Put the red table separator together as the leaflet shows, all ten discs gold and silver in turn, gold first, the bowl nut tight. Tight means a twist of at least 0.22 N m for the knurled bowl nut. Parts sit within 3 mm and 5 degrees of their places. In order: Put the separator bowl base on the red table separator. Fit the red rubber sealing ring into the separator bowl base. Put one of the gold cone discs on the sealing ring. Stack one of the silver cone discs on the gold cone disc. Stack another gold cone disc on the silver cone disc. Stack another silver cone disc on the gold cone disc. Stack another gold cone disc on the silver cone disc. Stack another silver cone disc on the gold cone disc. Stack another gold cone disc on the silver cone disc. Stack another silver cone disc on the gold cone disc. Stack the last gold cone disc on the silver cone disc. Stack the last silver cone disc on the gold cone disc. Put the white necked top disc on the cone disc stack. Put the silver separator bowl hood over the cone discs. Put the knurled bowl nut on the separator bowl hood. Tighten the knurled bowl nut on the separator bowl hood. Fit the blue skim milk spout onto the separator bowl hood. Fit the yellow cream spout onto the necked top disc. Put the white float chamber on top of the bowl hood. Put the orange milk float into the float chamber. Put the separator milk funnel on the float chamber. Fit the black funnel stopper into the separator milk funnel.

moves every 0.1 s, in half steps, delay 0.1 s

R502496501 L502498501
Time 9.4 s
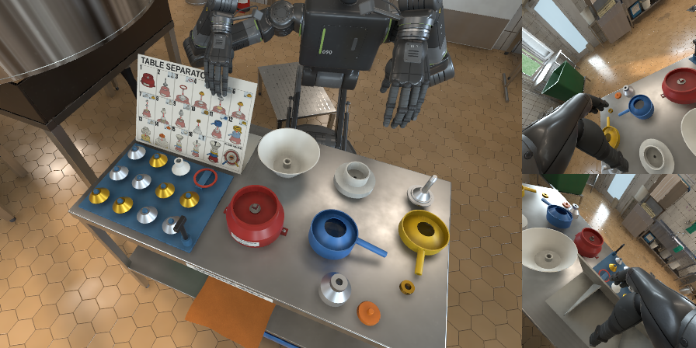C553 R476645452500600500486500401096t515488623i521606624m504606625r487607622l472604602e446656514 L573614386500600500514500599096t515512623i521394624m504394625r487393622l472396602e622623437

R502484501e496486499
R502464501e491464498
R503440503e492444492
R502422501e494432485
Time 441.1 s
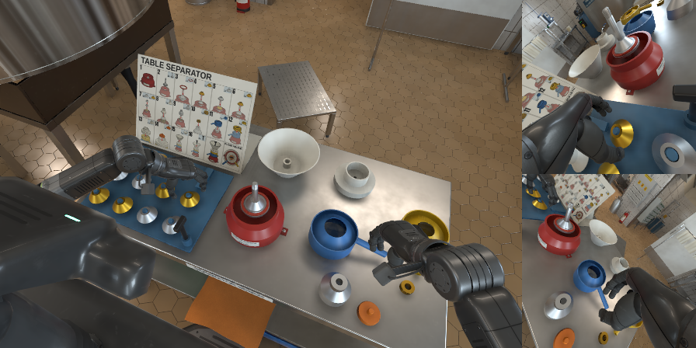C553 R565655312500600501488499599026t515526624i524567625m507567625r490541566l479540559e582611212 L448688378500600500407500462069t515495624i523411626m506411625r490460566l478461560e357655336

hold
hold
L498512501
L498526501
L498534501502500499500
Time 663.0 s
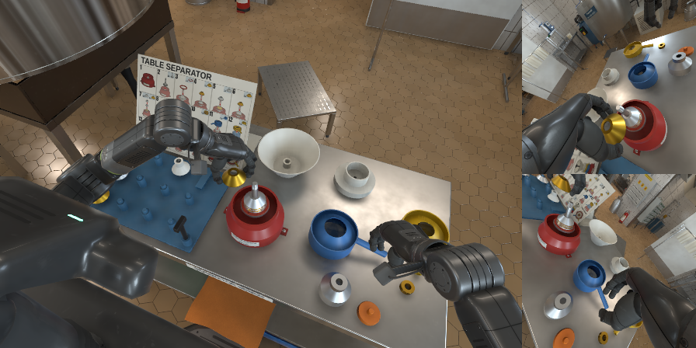C553 R565655312500600500488500599026t515526624i524567625m507567625r490541566l479540559e582611212 L485650363499600500407499463056t515489625i524418626m506419625r490459562l478461556e399646357

L551534493
L521540498
L500524500
hold
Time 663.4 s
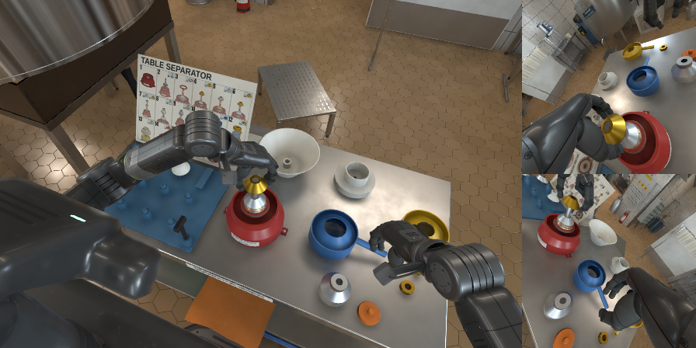C553 R565655312500600500488500599026t515526624i524567625m507567625r490541566l479540559e582611212 L498655361499600501407499463056t515489625i524418626m506419625r490459562l478461556e409648356

hold
hold
hold
hold
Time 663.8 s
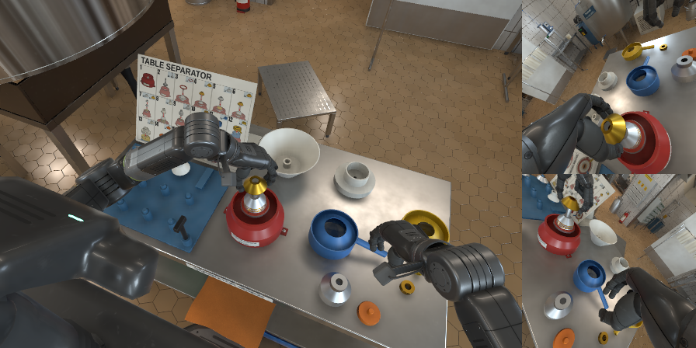C553 R565655312500600501488499599026t515526624i524567625m507567625r490541566l479540559e582611212 L498656361499600501407500463056t515489625i524418626m506419625r490459562l478461556e409648356

L496498500
hold
L496498500
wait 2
L498502501
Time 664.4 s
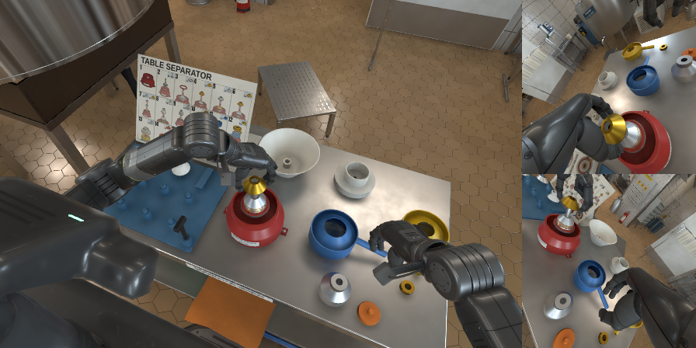C553 R565655312500600501488499599026t515526624i524567625m507567625r490541566l479540559e582611212 L498656361500600501407500463056t515489625i524418626m506419625r490459562l478461556e408648356

L498506501502500499500
L498512501
L497516499
L497518499
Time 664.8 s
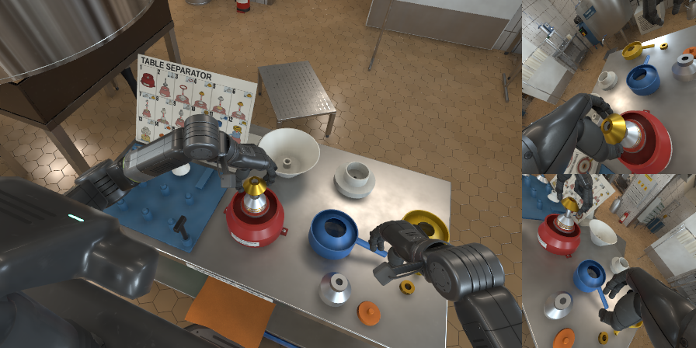C553 R565655312500600501488499599026t515526624i524567625m507567625r490541566l479540559e582611212 L498657361500600502407500463056t515489625i524418626m506419625r490459562l478461556e408649356

L497518499
L497524499
L497532499
L497540499
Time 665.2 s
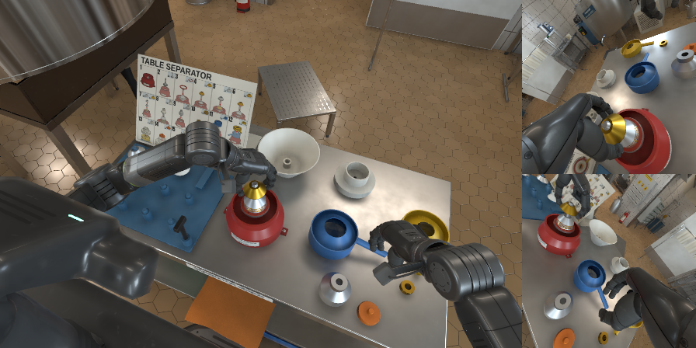C553 R565655312500600501488499599026t515526624i524567625m507567625r490541566l479540559e582611212 L498661361500600502407500463056t515489625i524418626m506419625r490459562l478461556e406652354

L497542499
L498532501
L498520501
L497508499
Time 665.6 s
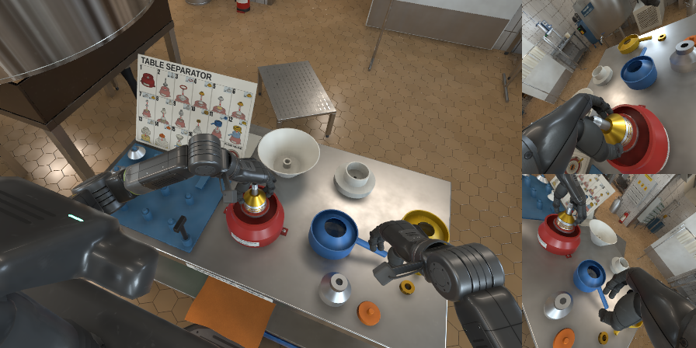C553 R565655312500600501488499599026t515526624i524567625m507567625r490541566l479540559e582611212 L498670361500600501407500463056t515489625i524418626m506419625r490459562l478461556e404656352

L497502499
hold
hold
Lt500499500m500501500
Lt501500500i500501500m500501500
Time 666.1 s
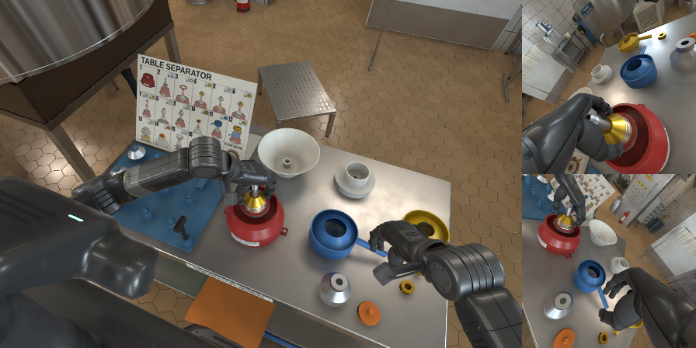C553 R565655312500600501488499599026t515526624i524567625m507567625r490541566l479540559e582611212 L498672361500600502407500463056t515489625i524418626m506419625r490459562l478461556e404656352

Lt500501500i500499500m500499500
Lt500502500i500498500m500498500
Lt500502500i500497500m500497500
Lt500504500i500495500m500494500r500500501l500500501
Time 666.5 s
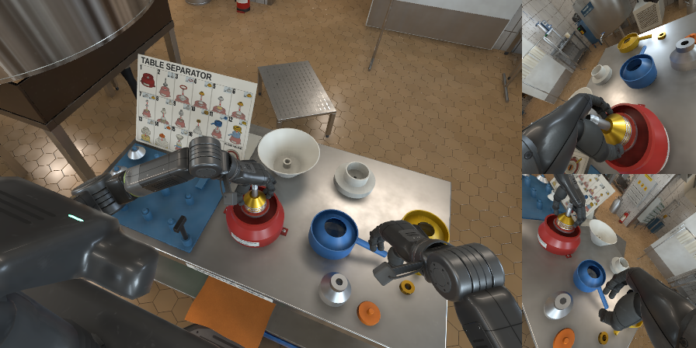C553 R565655312500600501488499599026t515526624i524567625m507567625r490541566l479540559e582611212 L498672361500600502407500463058t516491625i524417626m506418625r490459562l478461556e404656352

Li500495500m500494500r500500502l500500502
Lm500496500
Lr500500502l501500502
hold
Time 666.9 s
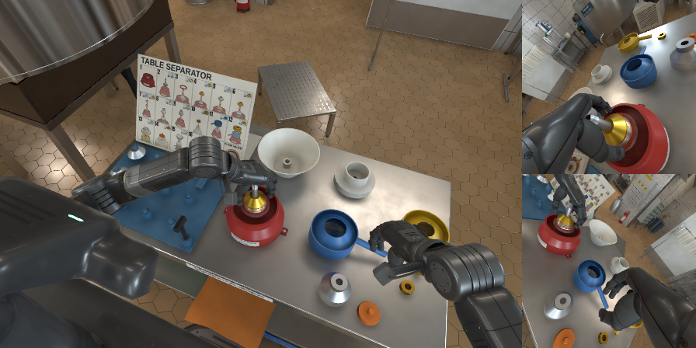C553 R565655312500600501488499599026t515526624i524567625m507567625r490541566l479540559e582611212 L498672361500600502407500463068t516494625i524411626m506411625r490459564l478461558e404656352

L497486499t499501500r500501501
L497464499
L498438501
L498420501
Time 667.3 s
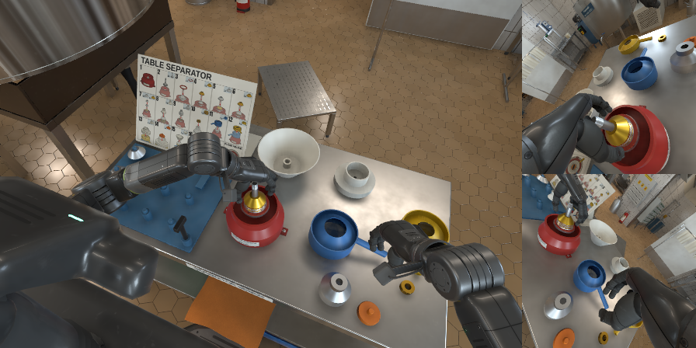C553 R565655312500600501488499599026t515526624i524567625m507567625r490541566l479540559e582611212 L498667361500600502407500463069t515495625i524411626m506411625r490460566l479461559e405655353

L488414503
L469418509
L443444520
L419480530
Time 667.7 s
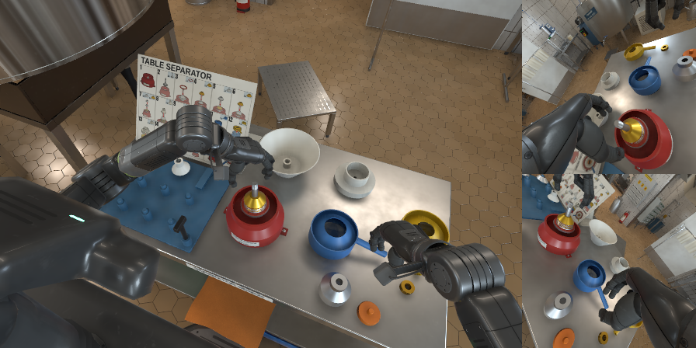C553 R565655312500600501488499599026t515526624i524567625m507567625r490541566l479540559e582611212 L494650363500600502407501463069t515495625i524411626m506411625r490460566l479461559e407647357

L402510535
L397526535
L402532535
L406534534498500501500
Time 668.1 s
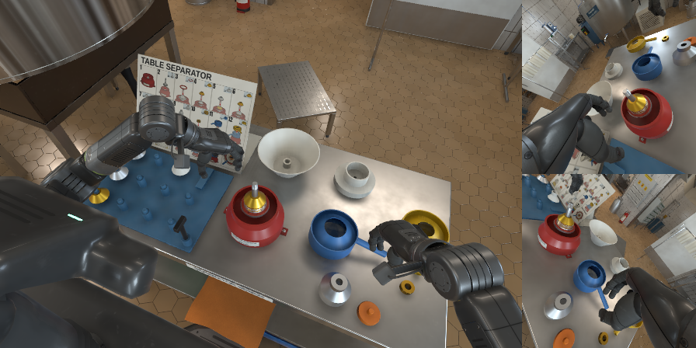C553 R565655313500600501488499599026t515526624i524567625m507567625r490541566l479540559e582611212 L474653370500600502407501463069t515495625i524411626m506411625r490460566l479461559e389648356

L404534534
L404534534
L404534534
L404536534
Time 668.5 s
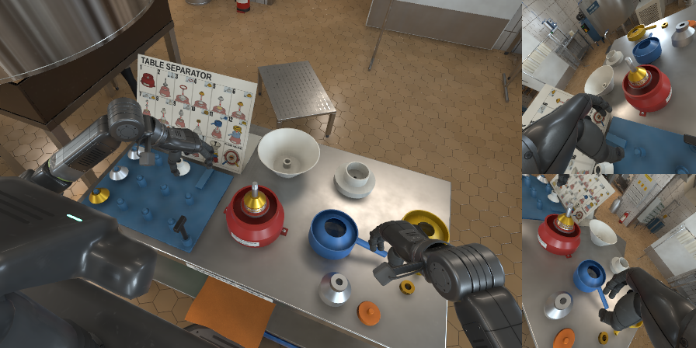C553 R565655312500600501488499599026t515526624i524567625m507567625r490541566l479540559e582611212 L454660378500600501407500463069t515495625i524411626m506411625r490460566l479461559e369649348

L404536534
L404534534
L405534536
L406534535
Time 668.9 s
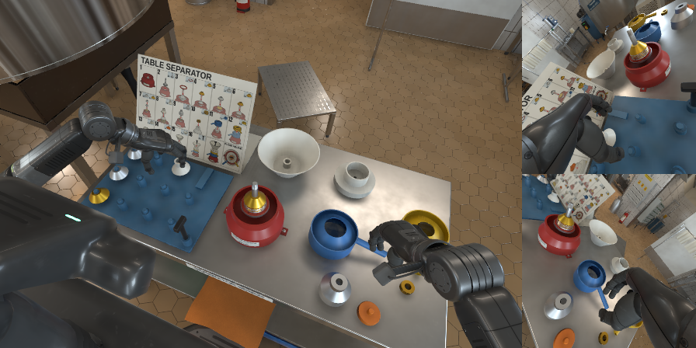C553 R565655312500600501488499599026t515526624i524567625m507567625r490541566l479540559e582611212 L433668385500600501407500463069t515495625i524411626m506411625r490460566l479461559e352646338

L406534535
L404534534498498501500
L404536534
L406536535500500500500
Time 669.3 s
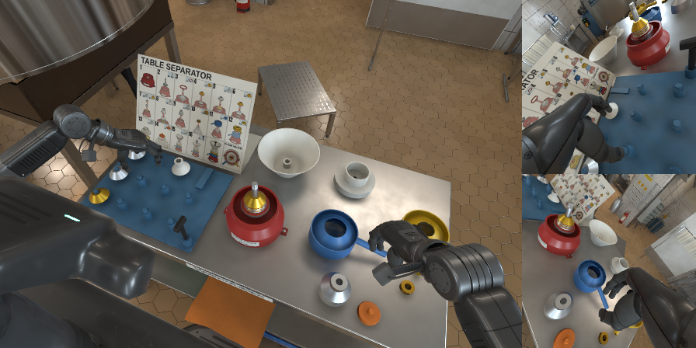C553 R565655312500600501488499599026t515526624i524567625m507567625r490541566l479540559e582611212 L413676393500600500407500462069t515495625i524411626m506411625r490460566l479461559e341641330

L405536536500500500500
L406534535
L417532531
L436530523
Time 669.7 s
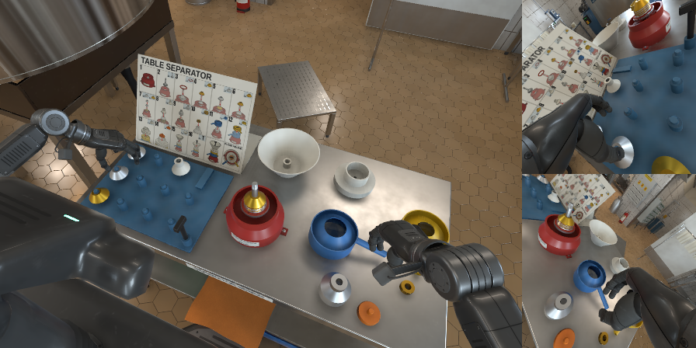C553 R565655312500600501488499599026t515526624i524567625m507567625r490541566l479540559e582611212 L393683401500600500407500462069t515495625i524411626m506411625r490460566l479461559e337638325

L463522511
L485510506
hold
hold
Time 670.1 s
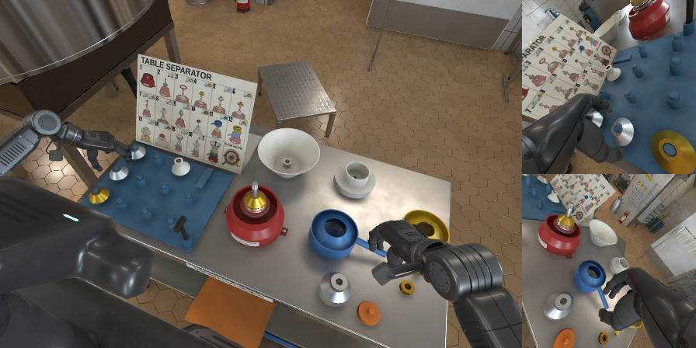C553 R565655312500600501488499599026t515526624i524567625m507567625r490541566l479540559e582611212 L386688403500600500407500462069t515495625i524411626m506411625r490460566l479461559e337639325

hold
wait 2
L503498501
hold
L502498499
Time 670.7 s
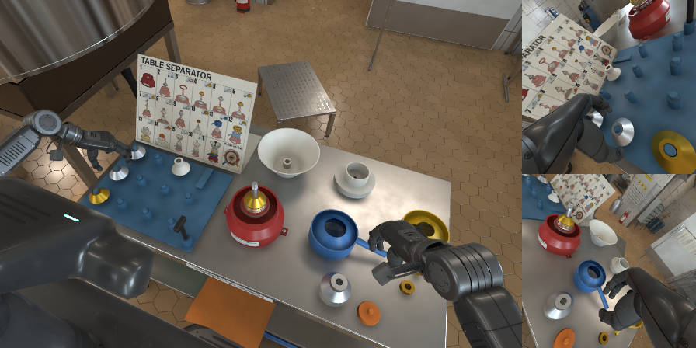C553 R565655312500600501488499599026t515526624i524567625m507567625r490541566l479540559e582611212 L386687403500600500407500462069t515495625i524411626m506411625r490460566l479461559e337639325

hold
hold
L502518499
L502540499
L501548497
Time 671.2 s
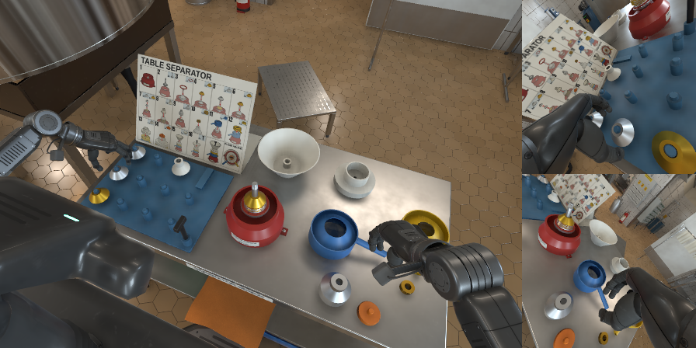C553 R565655312500600501488499599026t515526624i524567625m507567625r490541566l479540559e582611212 L386688403500600500407500462069t515495625i524411626m506411625r490460566l479461559e337639325

L501540497
L502524499
L502508499
hold
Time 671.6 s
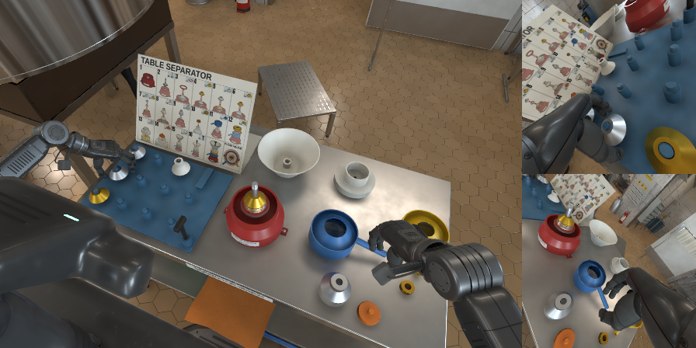C553 R565655312500600501488499599026t515526624i524567625m507567625r490541566l479540559e582611212 L386697403500600500407500462069t515495625i524411626m506411625r490460566l479461559e339643324

hold
Lt500497500i500504500m500505500
hold
L500496500t500496500i500504500m500505500
Lt500497500i500504500m500504500
